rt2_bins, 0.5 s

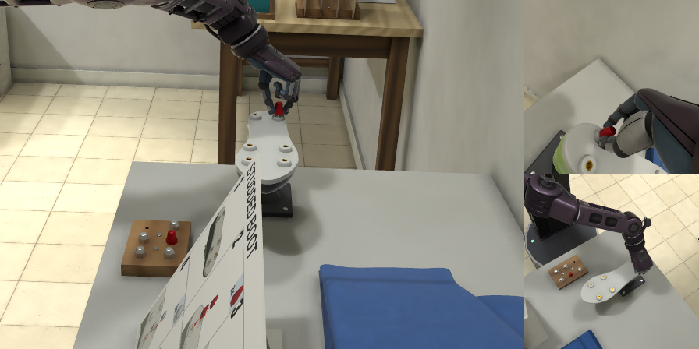R 633 43 970, 0 0 -100, 100 0 0, 3, tips 12 27 105, 16 50 106, 6 37 58, -8 35 53, -18 34 47. Base. Camera 583 -1344 1499, 2 90 -43, 100 0 4

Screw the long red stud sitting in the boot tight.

0 128 128 128 128 128 128 222 121 113 132 129 143 132 128 128 128 128 128 128 128 128 128 128 128 128
